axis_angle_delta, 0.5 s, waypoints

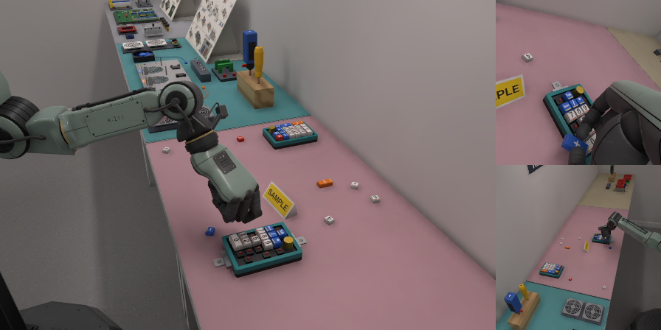R 649 24 52, -6 5 -100, 84 -54 -8, 4, tips 22 39 129, 24 70 131, 8 54 76, -13 51 68. Base. Camera 769 -621 603, -12 83 -54, 99 14 0

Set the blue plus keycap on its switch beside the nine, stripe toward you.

position: 6.8 -6.6 -1.3; rotation: 0.03 0.05 -1.00 30.5; gripper: 0.0; thumb: 0.1 0.7 -0.3; index: 0.1 -0.4 -0.2; middle: 0.0 -0.1 0.1; ring: 0.0 0.0 0.0
base: 0.1 0.0 0.0
